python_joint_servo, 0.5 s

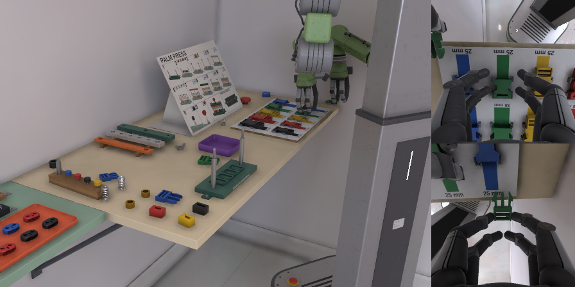R joints 0 -40 88 53 47 -138 108, 395 -222 66, -13 -9 -99, 55 -84 0, 26, tips 18 -21 147, 18 21 147, -18 9 143, -18 -9 143. L joints -35 -8 70 33 50 -121 21, 420 -80 39, -12 -9 -99, -56 83 0, 48, tips 18 32 147, 18 -32 147, -18 -31 147, -18 32 147. Torso joints 725. Base. Camera -1137 1196 657, 81 -45 -37, -47 -88 4
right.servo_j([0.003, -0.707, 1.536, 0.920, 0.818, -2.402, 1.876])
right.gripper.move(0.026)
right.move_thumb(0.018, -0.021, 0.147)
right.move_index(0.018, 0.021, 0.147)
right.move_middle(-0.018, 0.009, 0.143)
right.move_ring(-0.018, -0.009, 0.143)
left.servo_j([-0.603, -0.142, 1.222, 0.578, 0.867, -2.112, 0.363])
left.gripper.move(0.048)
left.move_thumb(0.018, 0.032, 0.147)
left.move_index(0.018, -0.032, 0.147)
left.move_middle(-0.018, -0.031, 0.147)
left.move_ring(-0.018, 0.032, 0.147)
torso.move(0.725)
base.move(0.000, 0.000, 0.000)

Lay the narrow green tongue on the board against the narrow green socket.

right.servo_j([-0.227, -0.744, 1.501, 0.980, 0.861, -2.414, 2.116])
right.gripper.move(0.011)
right.move_thumb(0.018, -0.011, 0.144)
right.move_index(0.018, 0.006, 0.142)
right.move_middle(-0.018, 0.008, 0.142)
left.servo_j([-0.384, -0.448, 1.524, 0.784, 1.040, -2.406, 0.764])
left.gripper.move(0.055)
left.move_thumb(0.018, 0.036, 0.147)
left.move_index(0.018, -0.036, 0.147)
left.move_middle(-0.018, -0.035, 0.147)
left.move_ring(-0.018, 0.036, 0.147)
torso.move(0.727)
